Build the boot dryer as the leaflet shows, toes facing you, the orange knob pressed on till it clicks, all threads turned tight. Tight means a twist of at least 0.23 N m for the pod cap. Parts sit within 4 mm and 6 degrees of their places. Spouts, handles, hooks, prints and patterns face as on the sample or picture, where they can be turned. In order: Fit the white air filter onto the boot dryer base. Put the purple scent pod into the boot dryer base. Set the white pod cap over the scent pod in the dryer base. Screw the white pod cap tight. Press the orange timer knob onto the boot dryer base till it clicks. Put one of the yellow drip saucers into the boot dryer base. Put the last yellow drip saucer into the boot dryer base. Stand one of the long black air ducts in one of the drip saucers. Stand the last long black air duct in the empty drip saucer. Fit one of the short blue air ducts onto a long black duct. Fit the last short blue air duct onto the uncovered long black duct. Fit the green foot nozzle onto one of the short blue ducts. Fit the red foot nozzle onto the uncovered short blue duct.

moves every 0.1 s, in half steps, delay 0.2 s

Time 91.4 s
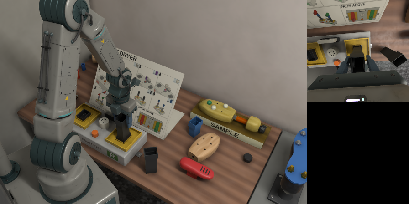C543 R472730465500600500584500446052e447594432

hold
R500500500
hold
hold
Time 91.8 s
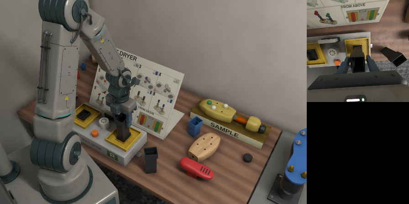C543 R472730465500600501584500447052e447594431

hold
R500480500
R501456499500502500500
R504440496500508500500
R511436488500518500500
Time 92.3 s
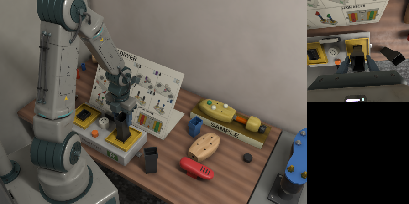C543 R472726465500600501584500446052e445592427

R529452470499526501500
R545476452499532501500
R554498446500534500500
R555510445500534500511
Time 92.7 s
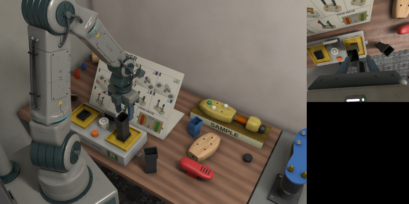C543 R478715459500600500573500432052e443588416

R554516443500534500500
R552520445499534499500
R551522446499532499500
R551522449500532500500
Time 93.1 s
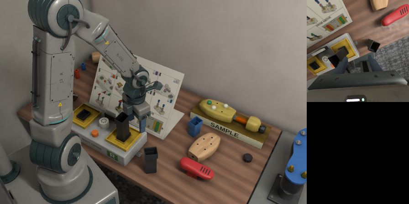C543 R490718447500600500553500415063e448588416

R541528456500534500500
R530532468500534500500
R518532481499534499500
R508526491499532499500
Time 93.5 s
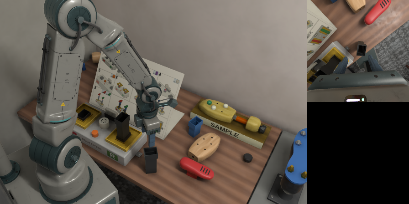C543 R499724437500600501530501405063e455591420

R501516499500520500500
hold
R501500499
hold
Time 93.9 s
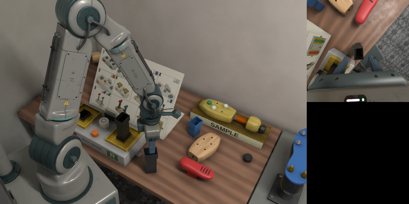C543 R500728437500600500515500401063e458593423

R500502500
R500512500
R501526499
R501536496
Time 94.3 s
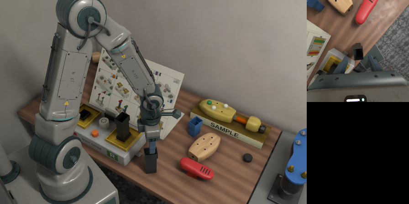C543 R500729436500600500516500401063e459593424

R503540497
R501540499
R500538500
R499534499
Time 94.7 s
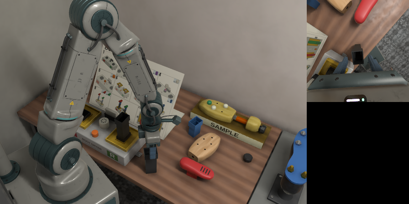C543 R500737436500600500516500401063e465597427

R499530499
R500522500
R501514501500500500470
R500506500
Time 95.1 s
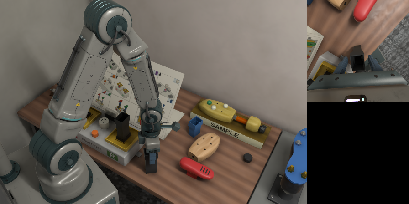C543 R500744436500600500516500401063e474602430

R500502500
hold
R500502500
R500502500500500500494
hold
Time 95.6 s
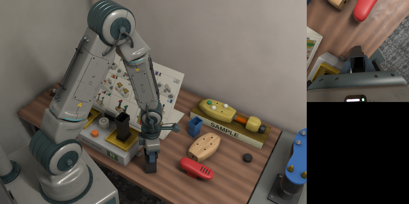C543 R500745436500600500516500401037e475602430

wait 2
R502478504500496500500
R505454515500492500500
R508440544500486500500e431474512
R512438572500482500500
R508438588500480500500
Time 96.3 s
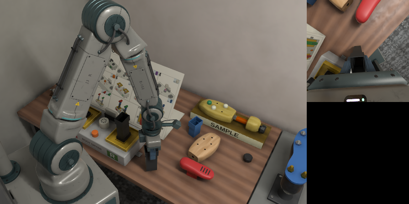C543 R501740437500600500519500402037e470600429

R498438589500482500500
R487438589500482500500
R475440590500480500500
R463444586500480500500
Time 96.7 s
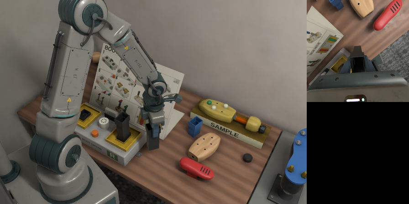C543 R501725457500600500534500406037e454595432

R448448581500480500500
R435454574500480500500
R424460566501480501500
R412468555501480501500
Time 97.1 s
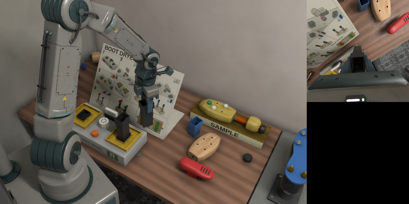C543 R492713475500600500548499412037e445593431

R404474546500480500500
R398482538500482500500
R396492531500482500500
R394502521500480500500
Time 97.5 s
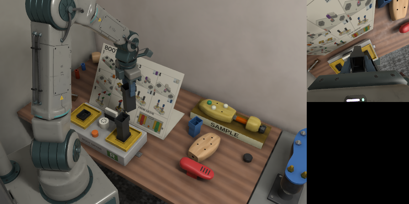C543 R472706487500600500560500420037e437591428

R391510516501480501500
R391518513501480501500
R396526508499480501500
R403538507499480501500e462512522
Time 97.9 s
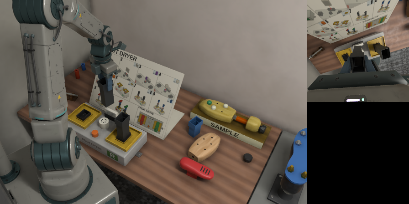C543 R449707492500600500571500430037e431591427

R415546508500480500500
R442546506500482500500
R468538505501482501500
R487522505
